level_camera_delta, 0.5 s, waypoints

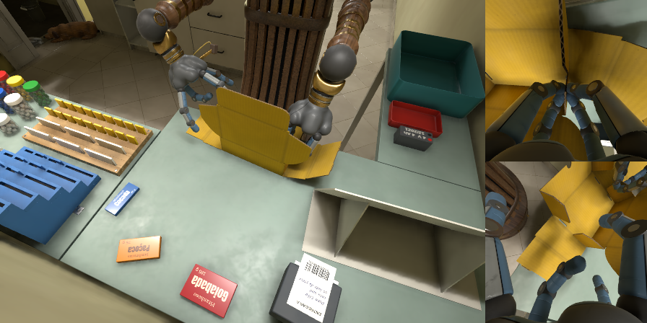R -98 570 623, 52 81 -26, -47 2 -88, 195, tips 0 -131 168, 89 0 179, 0 102 179, 24 0 130. L 156 605 456, -25 94 -24, 92 30 24, 6, tips 0 13 178, 12 -1 179, 1 -13 179, -12 1 178. Base. Camera 1463, 1 82 58, 100 -1 0

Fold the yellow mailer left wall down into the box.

R520532487490500490499t500495497i500500500m500499500r503500486 L500501500500500500494t501495497i491504495m499508496r503497499
